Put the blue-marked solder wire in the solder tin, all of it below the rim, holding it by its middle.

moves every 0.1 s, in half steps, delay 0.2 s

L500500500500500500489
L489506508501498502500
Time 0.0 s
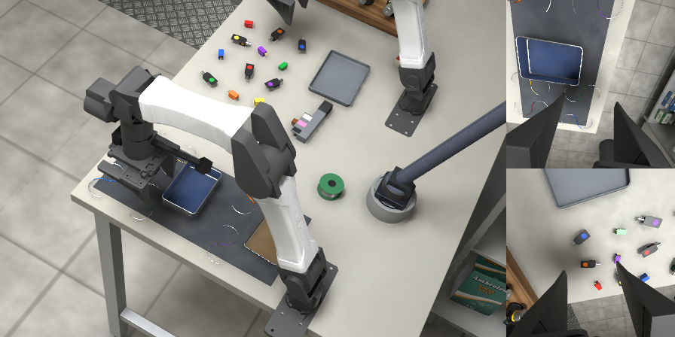C555 R563783560502600498451500413075 L491784430502600499451500413075

L473514520502494503482
L450526534504490505500
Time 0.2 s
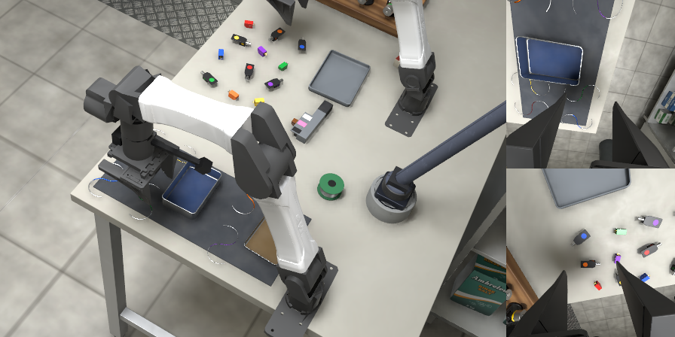C555 R563783560502600498451500413075 L491785431502600499451500413064

L433538547505488506489
L423546554503486508500
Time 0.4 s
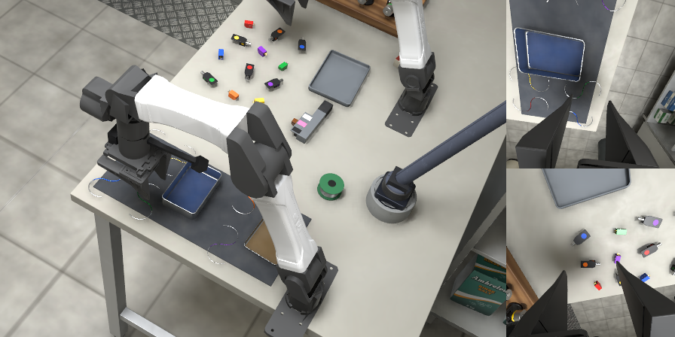C555 R563783560502600498451500413075 L488786433501600500453500412053

L420550556504484509489
L426550551506486508500
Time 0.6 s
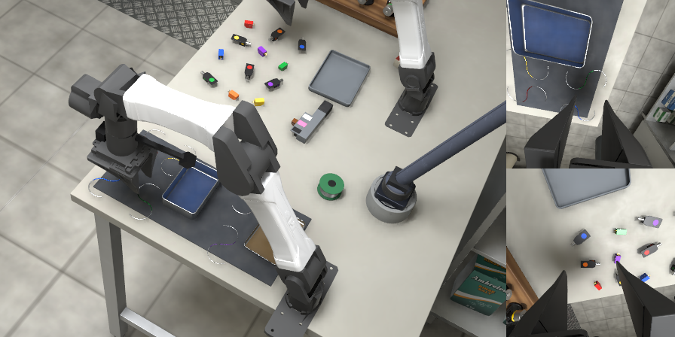C555 R563783560502600498451500413075 L480790438498600502457501410042

L439546545505488506489
L455540537502490503500
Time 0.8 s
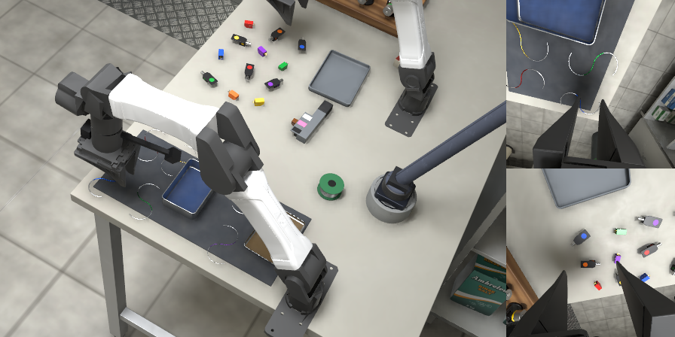C555 R563783560502600498451500413075 L472795443494600503462501407031

L466532525501492502500
L479522515501494502500
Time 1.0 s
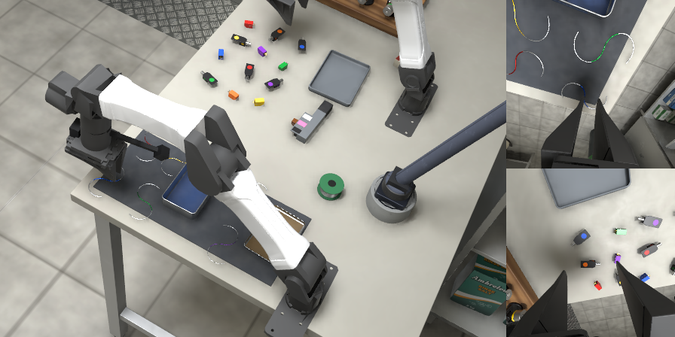C555 R563783560502600498451500413075 L465799448491600505466502406020

L487516509
L494510505
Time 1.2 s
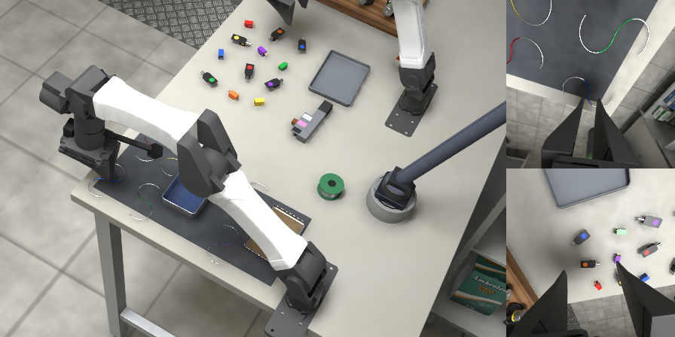C555 R563783560502600498451500413075 L463801450491599505468502405020

hold
hold
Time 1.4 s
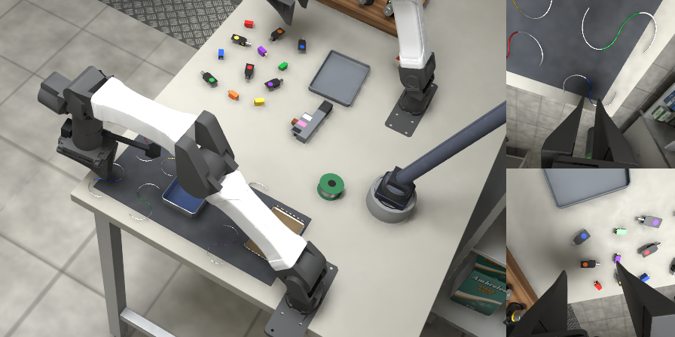C555 R563783560502600498451500413075 L462802450490599505469502405020

L501504502499500498494
L501514502498500497500
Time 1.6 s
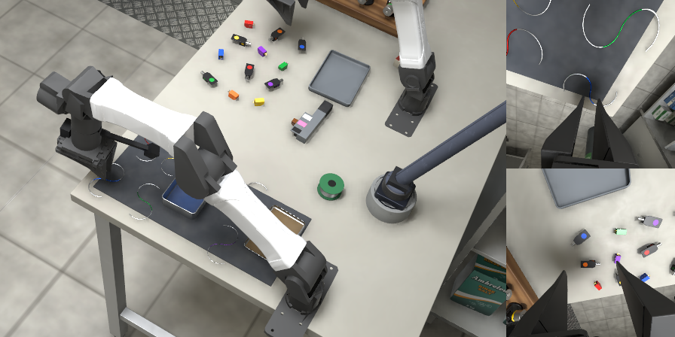C555 R563783560502600498451500413075 L462802450490599505469502405020

L503522500496500495500
L506524501496500495500
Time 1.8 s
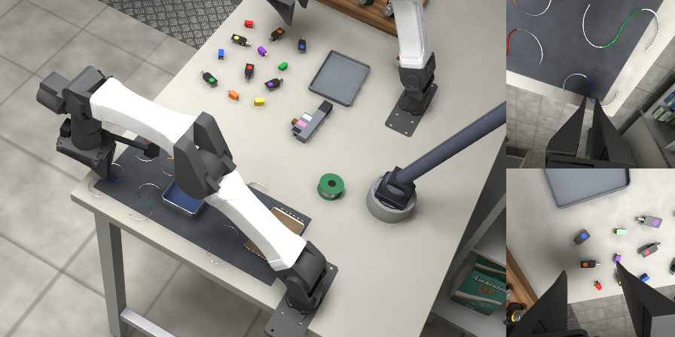C555 R563783560502600498451500413075 L462803451491599505469502405014

L503520500496500495500
L503518500496500495500
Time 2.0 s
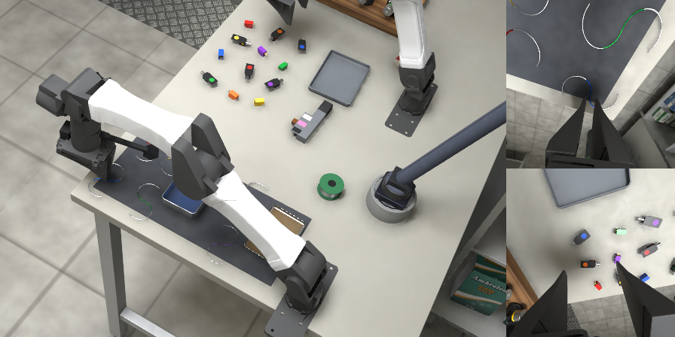C555 R563783560502600498451500413075 L462805450492600504468502405014

L504520499
L505520496498500497500
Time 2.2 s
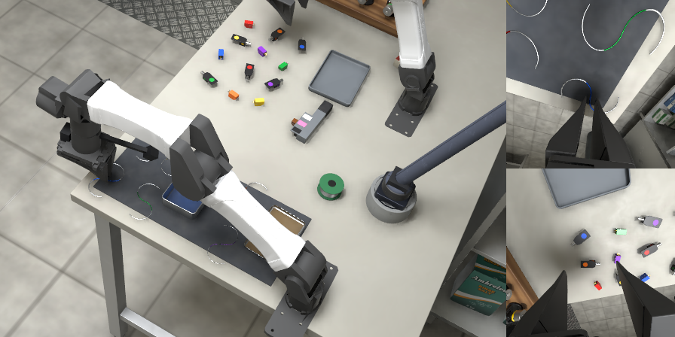C555 R563783560502600498451500413075 L462806450494600504469501405014

L506518498496500495500
L506516501
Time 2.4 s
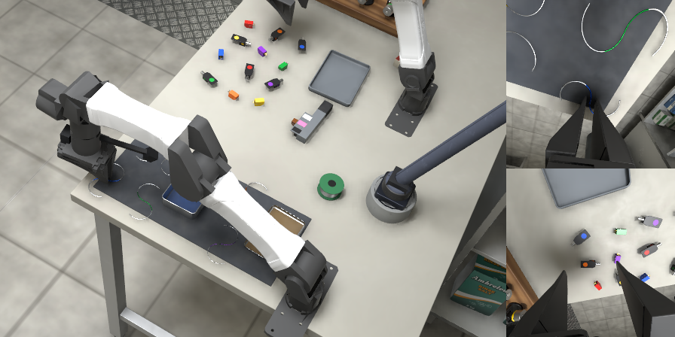C555 R563783560502600498451500413075 L462808450494600503469501405014

L506516501
hold
